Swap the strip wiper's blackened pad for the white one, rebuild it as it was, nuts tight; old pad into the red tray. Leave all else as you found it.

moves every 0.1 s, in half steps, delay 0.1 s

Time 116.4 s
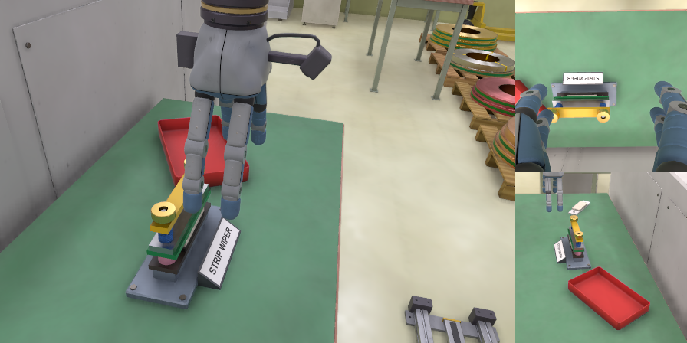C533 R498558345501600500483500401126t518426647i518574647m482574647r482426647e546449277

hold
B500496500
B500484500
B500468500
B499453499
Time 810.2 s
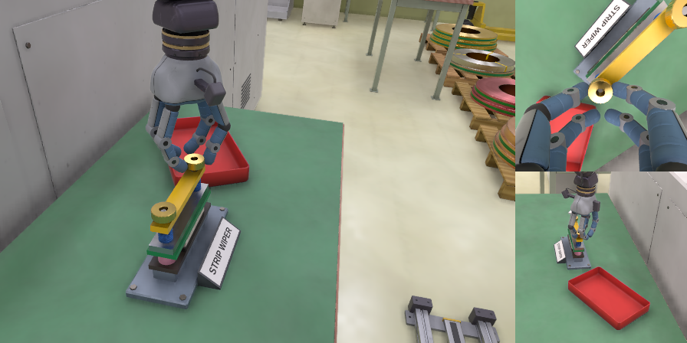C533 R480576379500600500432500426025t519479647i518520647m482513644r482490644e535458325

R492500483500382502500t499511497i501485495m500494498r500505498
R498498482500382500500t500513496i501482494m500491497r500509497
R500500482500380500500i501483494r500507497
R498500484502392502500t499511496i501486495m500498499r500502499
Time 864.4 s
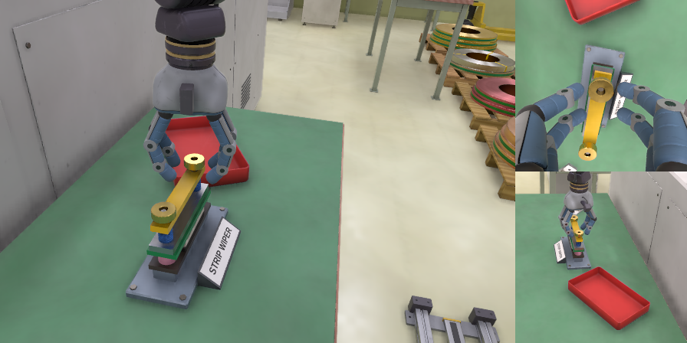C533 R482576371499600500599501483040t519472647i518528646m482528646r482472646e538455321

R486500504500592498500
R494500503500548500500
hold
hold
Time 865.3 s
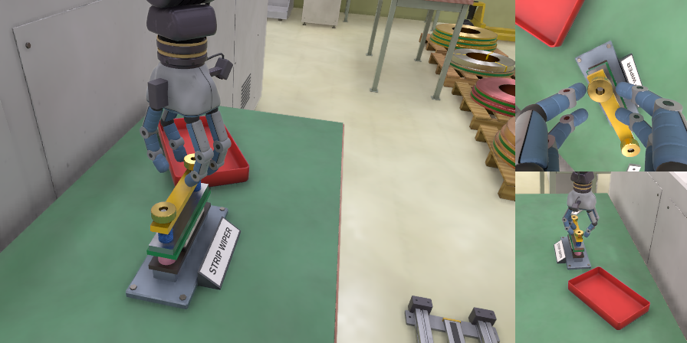C533 R481576372500600500583500445030t519477647i518523646m482523646r482476646e537456322

Rt500505500i500496500m500495500r500505500
Rt499500500i500501500r500505500
Rt500504499i500494499m500495499r500504499
Rt500508497i500487496m500490496r500509496
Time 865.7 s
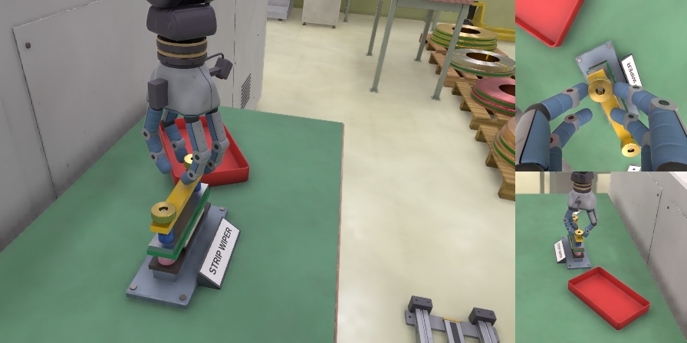C533 R481576372500600500583500445028t518478647i518522647m482518646r482481646e537456321

Rt500512496i500482494m500485494r500513495
hold
R500500500500496500500t500513496i500482494m500491497r500508497
R500500500500486500500m500496499r500504499
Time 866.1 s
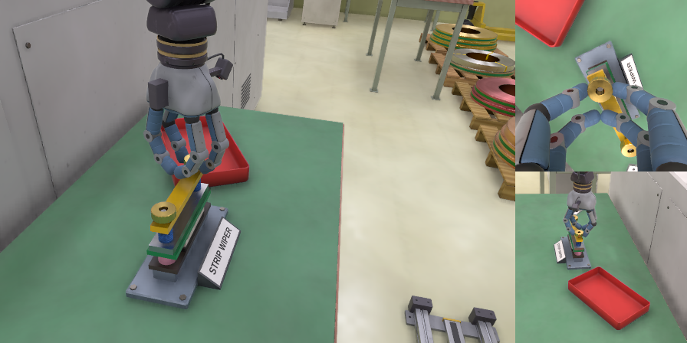C533 R481576372500600500584500446024t518479646i518520646m482505641r482492642e537456322

R504500498500470500500
R508500497500450500500t500511496i500483494m500498500r500502499
R512500497502426500500t500509497i500485495m500500501r500501500
R514500498502402500500t499508497i500488496m500502501r500498501
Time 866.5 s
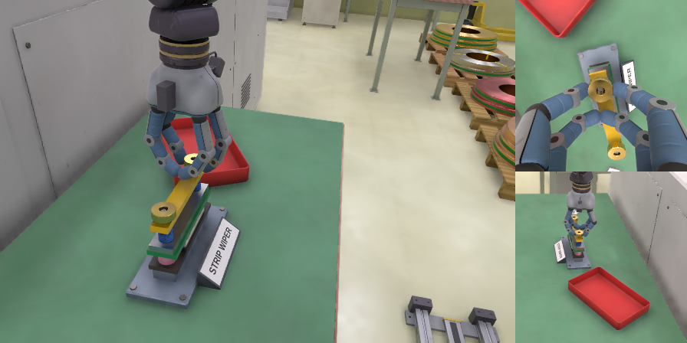C533 R482576372500600500597500476024t519480647i518520647m482506642r482492642e538456321

R516500500502386500500t499507498i500489497m500503501r500497501
R517500504500382500500t499507498i500490497m500504501r500496501
R515498506500382500500t500506498
R513500511500382500500
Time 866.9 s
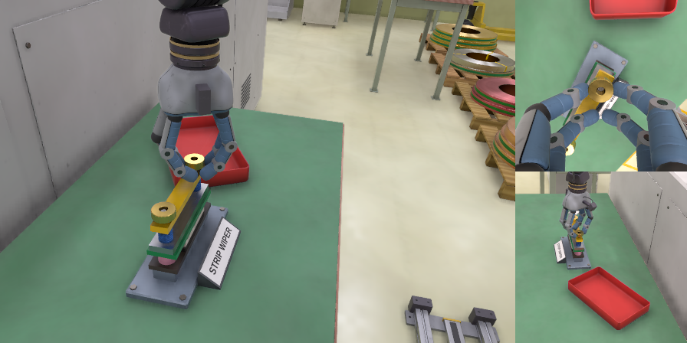C533 R486576372500600500585500553025t519480647i518521647m482509643r482488644e539455321

R512500515502380502500t500507498i500487496m500499500r500501500
R508500517500380502500i500486495m500498499r500503499
R506500515500380500500t499509497i500483494m500496498r500504498
R502500518502382500500t499507497i500486495m500498499r500502499
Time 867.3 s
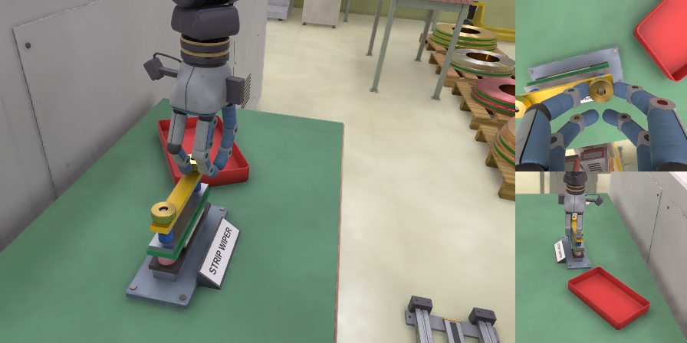C533 R487576375500600500519500598024t519480647i518521647m482508643r482490643e540455322

R500500516502382500500
R498500516502380500500t499507498i500487496m500501501r500499501
R492500515500380500500t500508497i500485495m500499500r500501500
R489500513500380500500t500511497i500483494m500497499r500503499
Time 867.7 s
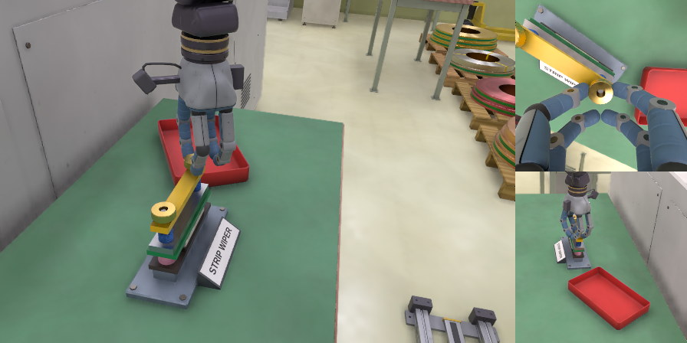C533 R487576378500600500440500580024t519480646i518520647m482507643r482490643e539456324

R487500510500382500500t500510497
R485498506502380500500i500484494m500499499r500501499
R485500506502380500500t499508497i500486495m500501500r500499500
R482500502502380500500t499506498i500488496m500503501r500497501
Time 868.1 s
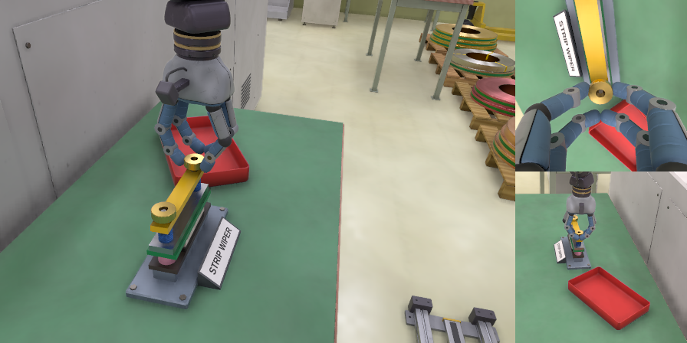C533 R484576380500600500401500510023t520480646i518519646m482506642r482491642e537458325

R482500500502382502500i500490497m500504502r500496502
R484498498500382502500i501490497m500503501r500497501
R485500490500380500500t499508497i501488496m500499500r500501500
R485500490502380500500t499510497i501486495m500497499r500503499
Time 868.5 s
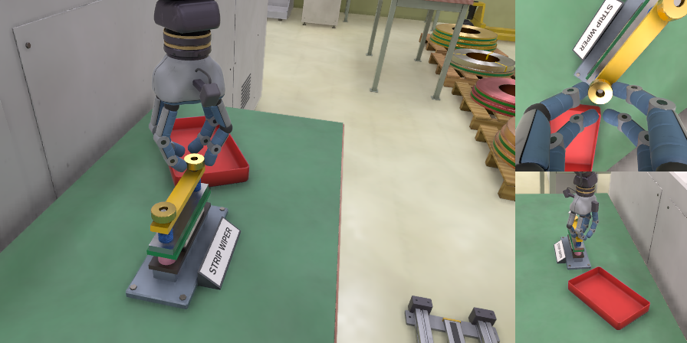C533 R481576379500600500418500442024t519479647i518520647m482509644r482488644e536458326

R490500485502380500500t499509497i501486495
R492498485502382502500t499511497i501485495m500497499r500503499
R496500482500382500500t499508497i501488496m500501500r500499500
R500500482500382500500t499509497i501487496m500501500r500499500
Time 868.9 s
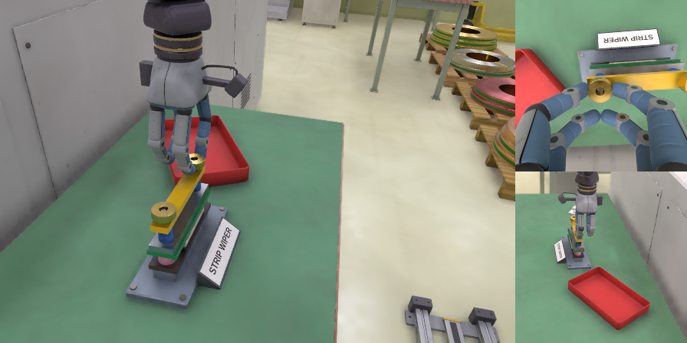C533 R479576376500600500498500400024t519479647i518519646m482507643r482491643e535458324

R500500484500392500500t499508497i501489496
R505498487500414502500i501489497m500502501r500498501
R503500492500444502500t499509497i501487496m500499500r500501500
R502500496500474500500i501487496m500499500r500501500
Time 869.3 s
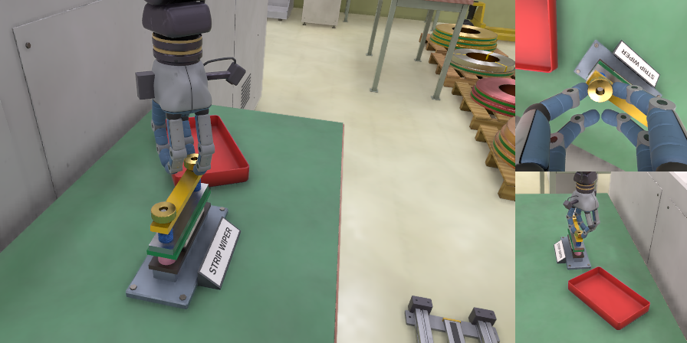C533 R479576373500600500553500415025t519479647i518520647m482508643r482490643e536457323

Rt500510497i501486495m500498499r500502499
Ri501486495m500498499r500502499
Ri501486495m500499499
R500500500500502500500t500505499i501493498r500500501
R500500502500508500500t499500500i500499500m500501500r500499500
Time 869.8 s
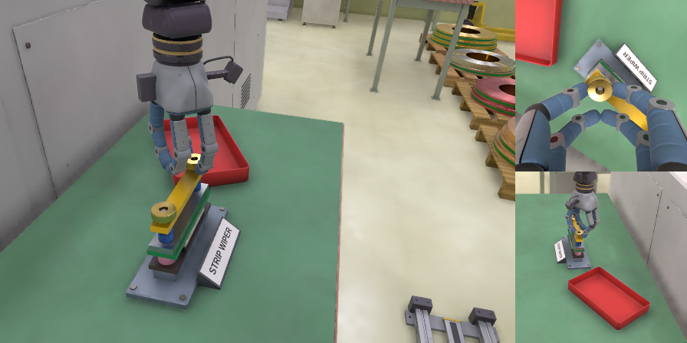C533 R480576373500600500558500418024t519479647i518519647m482506642r482491643e536457322

R498500504500520500500t500499500i500501500m500501501
R499500506500534500500m500502501r500498500
R497500508500560500500t500499500i500501500m500502501
R497500512500590500500m500502500r500498500
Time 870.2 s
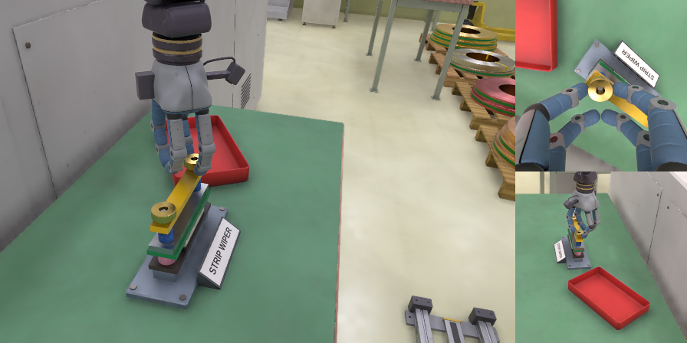C533 R479576374500600500542500409028t519477647i518521647m482508643r482490643e536457323

R498500516500610500500t500495500i500504500m500506501r500494501
R500500518498616500500t500492499i500507499m500515502r500487502
R504502518498618500500t500494500m500516503r500486503
R508502515498618500500t500498500i500504500m500514503r500488503
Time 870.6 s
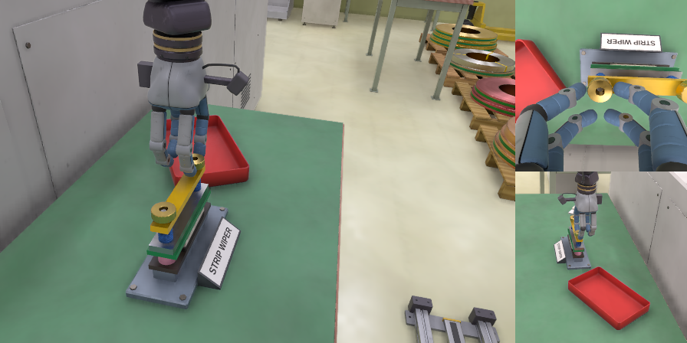C533 R479576377500600500478500402035t519473647i518524647m482513644r482485644e535458324

R512500513500618500500t500501500
R516500512500618498500t500502500r500496501
R517500508498618498500m500502500
R517500504498618500500
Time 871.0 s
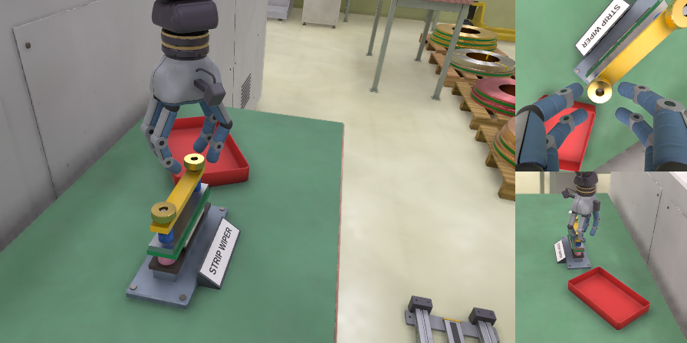C533 R482576380500600500409500459041t519472647i518528647m482527647r482473647e536458326

R518500500500618500500
R518500498500618500500
R515500494498618500500
R515500490498620500500
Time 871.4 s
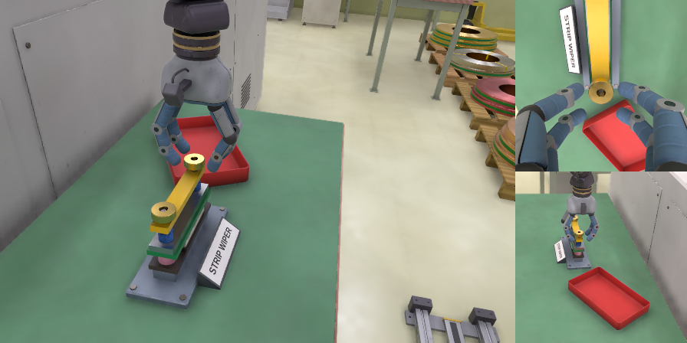C533 R485576380500600500408500540040t519472647i518528647m482528647r482472647e538457325

R513500488500620500500
R510500485500618500500
R507500487498592500500
R503500494498550500500
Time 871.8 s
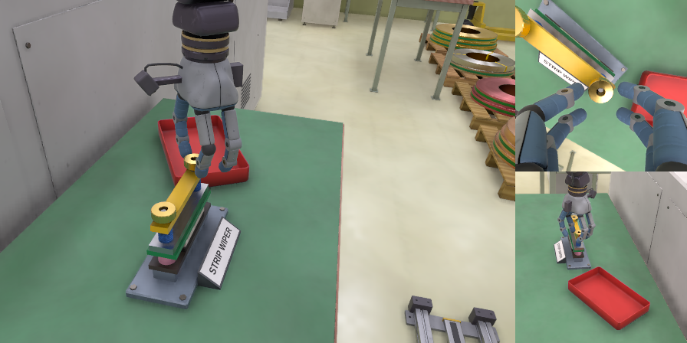C533 R488576377500600500467500594040t519472647i518528647m482528647r482472647e540455323

hold
hold
hold
Rt500504500i500496500m500496500r500504500
Rt500505500i500495500m500495500r500505500
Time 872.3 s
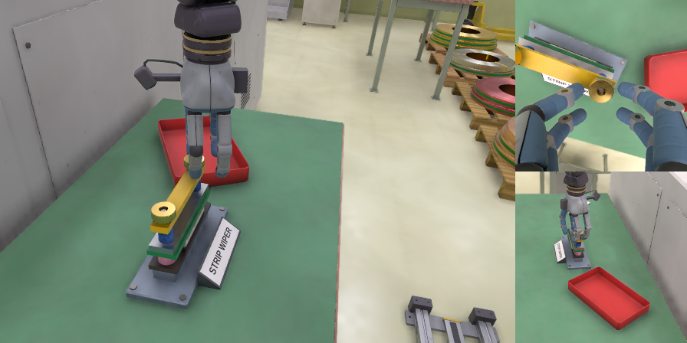C533 R488576377499600500479500598040t519472647i518528647m482528647r482472647e540455323

Rt500505500i500495500m500495500r500505500
Rt500505500i500495500m500495500r500505500
Rt500505500i500495500m500495500r500505500
Rt500501500i500498500m500498500r500502500
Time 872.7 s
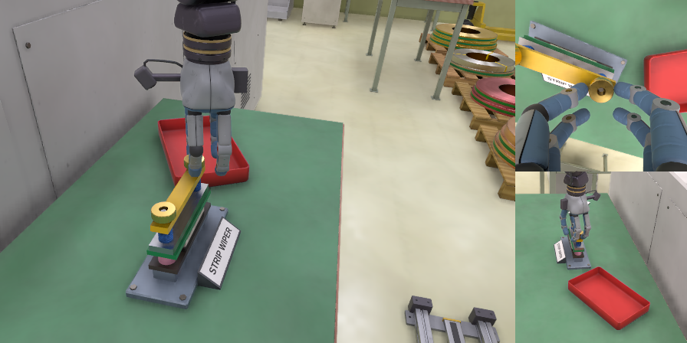C533 R488576377499600500479500598028t519479647i518523647m482522647r482478647e540455323

Rt500505498i500492497m500493497r500507497
Rt500509496i500486494m500488495r500512495
Rt500512495i500483493m500485494r500515494
Rt500511496i500484494r500510496
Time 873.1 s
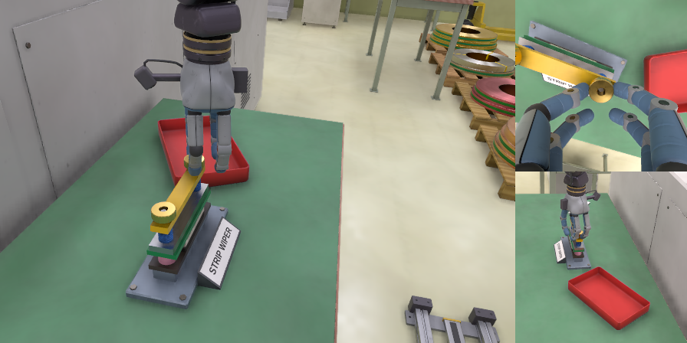C533 R488576377499600500479500598025t519480646i518521646m482515644r482485644e540455323

R498500500500494500500t500511496i500483494m500494498r500506498
R498500502500486500500r500503500
R498498504500468500500m500498500
R497498506502448500500
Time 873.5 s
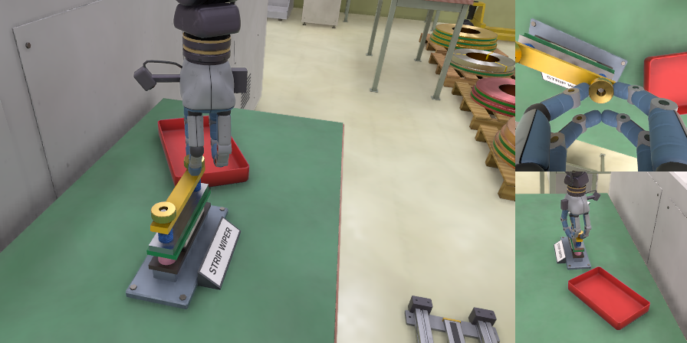C533 R488576377500600500472500596024t519480646i518521646m482507641r482493642e540456324

R495500509502428500500
R493500511500410500500
R491500511500398500500
R487500510500392500500
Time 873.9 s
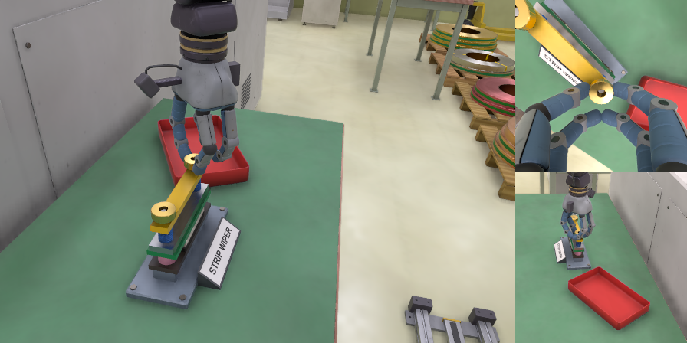C533 R487576379500600500434500575024t520481646i518521646m482507642r482493642e539456324

R485498508502390500500
R485500508502392500500
R484500502502392502500i501485495r500501499
R484500500500392502500
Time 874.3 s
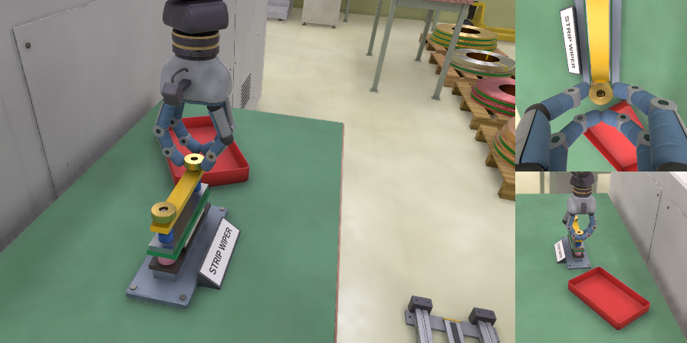C533 R484576380500600500400500510023t520481646i518520646m482507642r482494642e537458325

R484498500502392502500
R482498500502392500500t498510497i501487496m500499500
R485498494502392500500
R487500489502392500500i501486496r500501500
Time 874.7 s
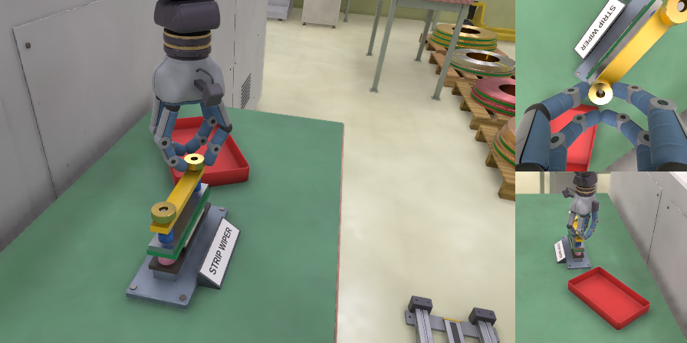C533 R480576379500600500426500432024t520480646i518520646m482507642r482493642e535458325

R492500485500392502500t499509497i501488496m500501500r500499501
R490500485500392502500t499509497i502488496
R496500484500392500500t499508497i502491497m500503501r500497501
R500500484502392500500i502490497m500502501
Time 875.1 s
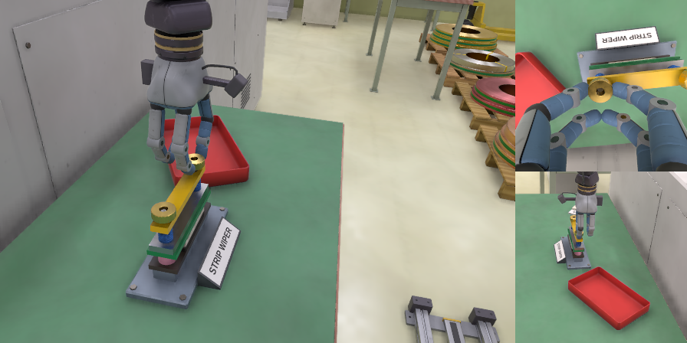C533 R479576377500600500483500401024t519479647i518520646m482508643r482492643e535458324

R500500484502402502500t499509497i502490496r500499500
R505500487500418502500t499510497i502488496m500499499r500501499
R503500492500446500500t499512496i502486495m500496498r500504498
R504500496500474500500t499513496i502485495m500495498r500505498
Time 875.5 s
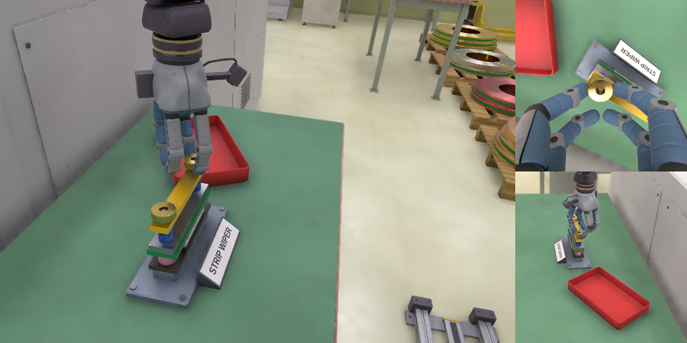C533 R479576374500600500548500412025t519479646i518520646m482509643r482491643e536457322

Ri502484495
Rt500512496i502485495m500498499
R500500500t500511496i502487496m500499500r500501500
R500500500500504500500t500506498i501493498
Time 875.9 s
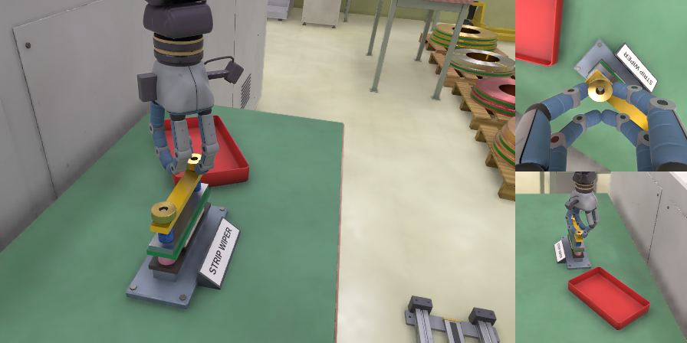C533 R480576373500600500558500418024t519480647i518519646m482507642r482493642e536457322

R498500500500508500500t499500500i500499500m500499500r500500499
R498500502500520500500t500499500i500501500m500501500r500499500
R496500504500534500500
R497500508500560500500t500499500i500501500m500502500r500499500
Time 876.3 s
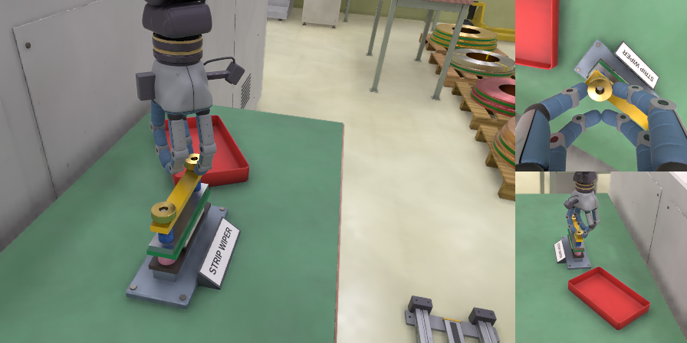C533 R479576374500600500546501411028t519478647i518521647m482508642r482492642e536457322

R498500514498588500500i500501500r500498500
R500500518498608500500t500496500i500505500m500506501r500494501
R502500518498614498500t500493500i500507500m500515503r500485503
R504500516498616498500t500495499m500516503r500484503
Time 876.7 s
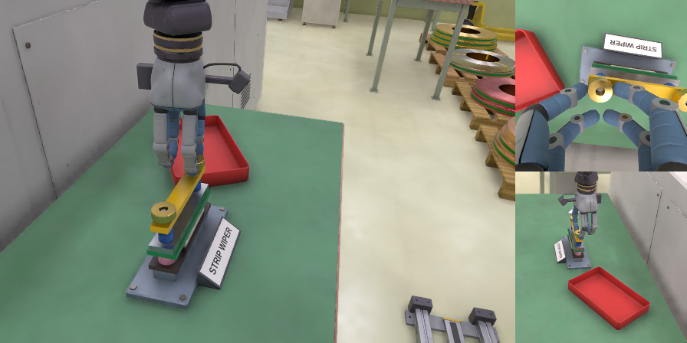C533 R479576377500600500479500402035t519474647i518525647m482513643r482487643e535458324

R508502515500616500500i500503500m500513503r500487503
R512502515500616500500t500501500m500508502r500492502
R514500513500616500500
R515500508498616500500
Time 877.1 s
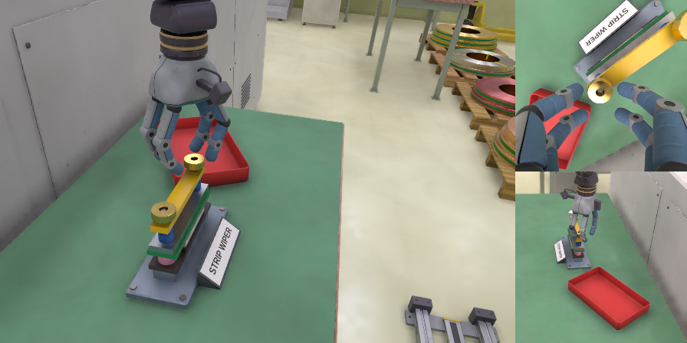C533 R481576379500600500420500439040t519472646i518528647m482526646r482474646e536458325

R517500504498616500500m500502500
R518500502498616500500r500499500
R518500498500616498500m500501500
R515500494500616498500
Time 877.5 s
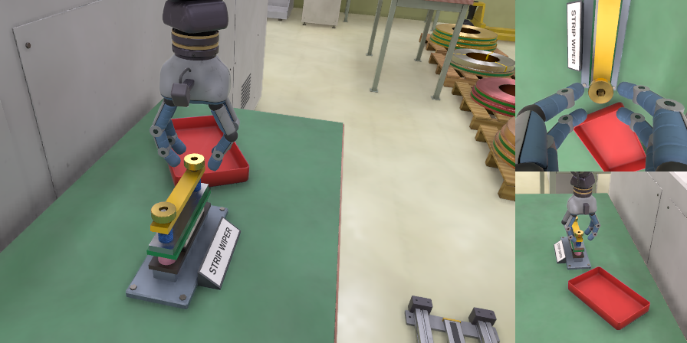C533 R485576380500600500403500526040t519472647i518528647m482528647r482472646e538457325

R513500490498616500500
R513500488498616500500
R511500487500616500500
R508502485500616500500
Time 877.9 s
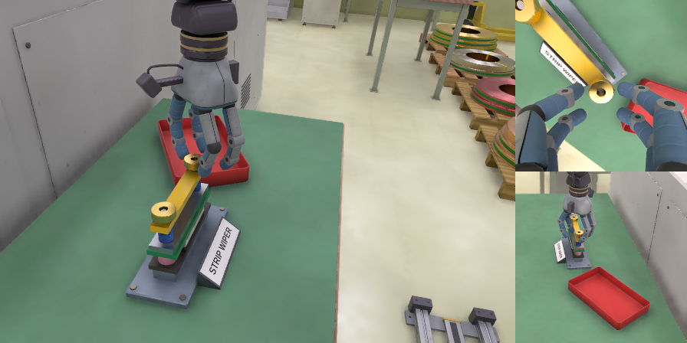C533 R487576378500600500453500588040t519472647i518528647m482528647r482472646e540456324

R504500483500616500500
R500500482498616500500
R496500482498616500500
R494500485498616500500
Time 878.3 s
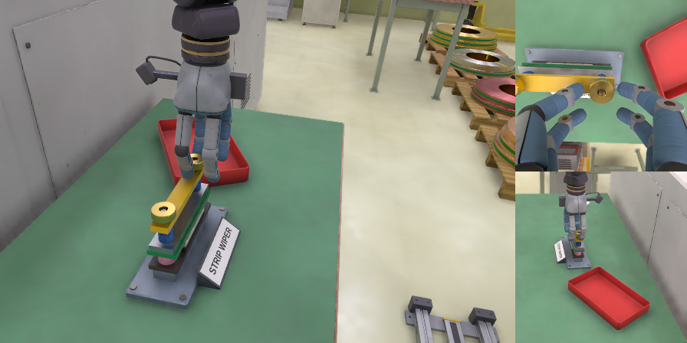C533 R487576374500600500531500595040t519472647i518528647m482528647r482472646e540455322

R490500485500616498500
R488500487500616498500
R485500490500616500500
R483500494498616500500
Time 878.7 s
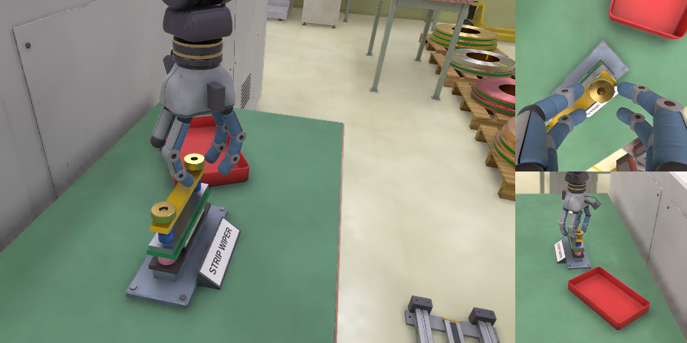C533 R486576372500600500586499552040t519472647i518528647m482528647r482472646e539455321

R481500496498616500500
R482500500498616500500
R484500504500616500500
R489500505500592500500
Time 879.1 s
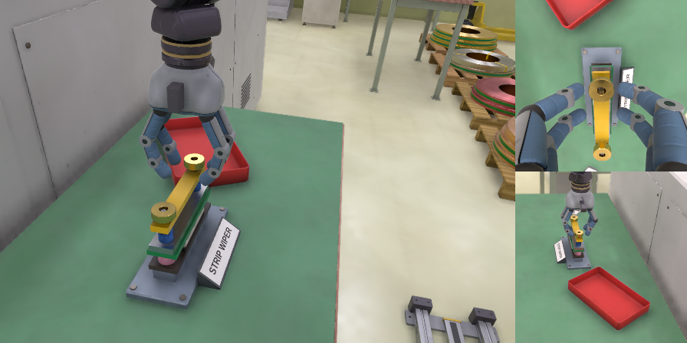C533 R482576372500600500593500463040t519472647i518528647m482528647r482472646e537456321

R494500503500548500500
R498500500
hold
hold
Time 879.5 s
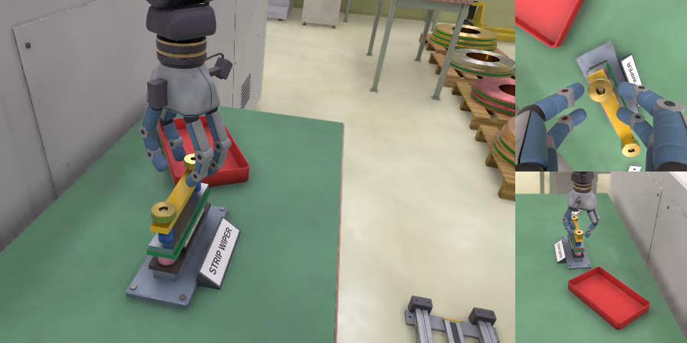C533 R481576372500600500583500445040t519472647i518528647m482528647r482472646e537456322

Rt500504500i500496500m500496500r500503500
Rt500506500i500495500m500495500r500506500
Ri500495500m500495500r500510500
Rt500506500i500495500m500495500r500504500
Ri500495500m500495500r500504500
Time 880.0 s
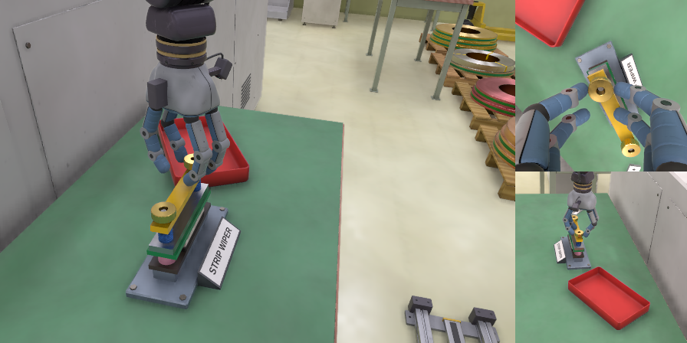C533 R481576372500600500583500445029t519478647i518523647m482523647r482480646e537456322

Rt500501500i500499500m500499500r500501500
Rt500505498i500493498m500494498r500507498
Rt500510496i500487495m500489496r500512496
Rt500513495i500483494m500485494r500515494
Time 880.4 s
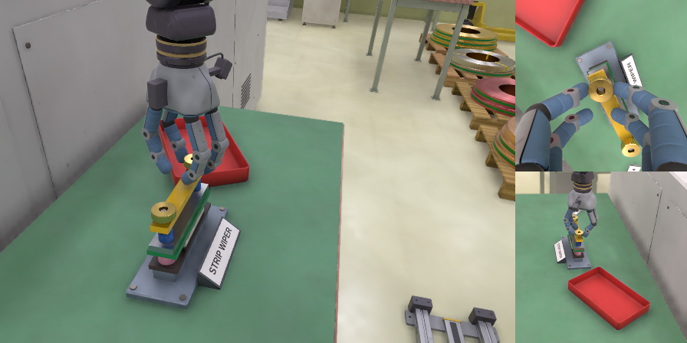C533 R481576372500600500583500445025t519480647i518521646m482517645r482485645e537456322

Rm500489496r500511496
R502500500500496500500t500513495i500483494m500493497r500508497
R502500498500486500500m500497499r500504499
R504500498500470500500t500513496r500503500
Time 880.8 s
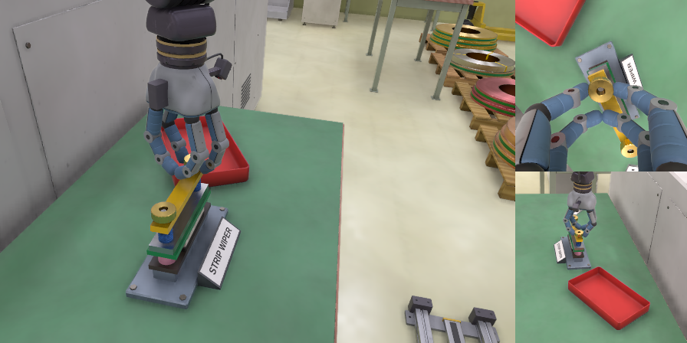C533 R481576372500600500586500448024t519480646i518520646m482508642r482494641e537456322

R508500497500450500500t500512496i500484495m500498500r500502500
R512498497500426500500
R516500496502402500500t499510497i500486496m500500501r500499500
R518500500502388500500t499509497i500488496m500502501r500498501
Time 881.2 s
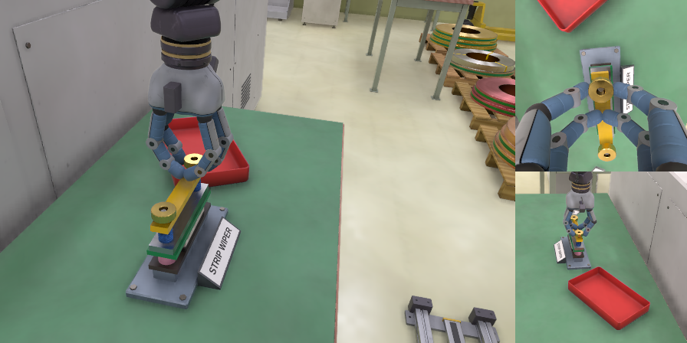C533 R483576371500600500600500494024t520480647i518521647m482508643r482494642e538455321

R518500502500382500500t499508498i500490497m500503502r500496502
R515498508500382500500t499506498i500492498m500505502r500495502
R513498511502380500500t499506498i500493498m500505501r500495501
R512500515502380502500t499504498i500494498m500505501r500495501
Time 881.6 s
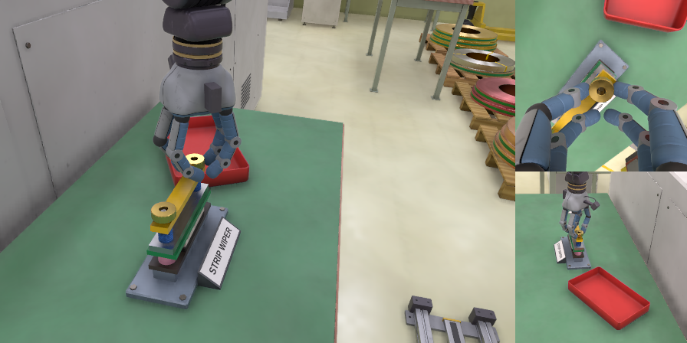C533 R486576373500600500572500569025t519480647i518521647m482512645r482490644e540455321

R510500515500382500500t500503499i500495498m500504501r500496501
R506500517500382500500t500506498i500491497m500501500r500499500
R502500518502380500500t500509497i500487496m500495498r500505498
R500500518502380500500t499511497i500483495m500491497r500509497
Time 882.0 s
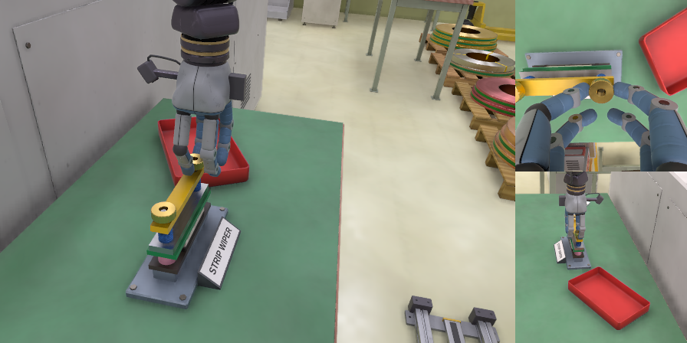C533 R487576375500600500508500600025t519480647i518521646m482515645r482487645e540455322

R496500517500382500500t499513496i500482494m500490496r500510496
R492500515500382500500t499511496i501484495m500495498r500505498
R489500513500382500500i501486495m500499500r500501500
R487500512502380500500t499508497i501489496m500503501r500497501
